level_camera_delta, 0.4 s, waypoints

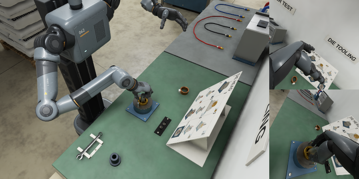R 20 816 655, 1 100 -2, 92 0 40, 32, tips 17 23 123, 26 71 125, 6 71 124, -13 40 66. L 180 513 858, 7 27 -96, -100 3 -6, 96, tips 17 13 122, 29 -106 123, 6 -107 125, -18 -107 121. Base. Camera 918, -2 76 65, 100 3 0

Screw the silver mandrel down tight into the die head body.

R502500496500399501501t500501500i500501500m500500500r500501499 L500500500 B500500500
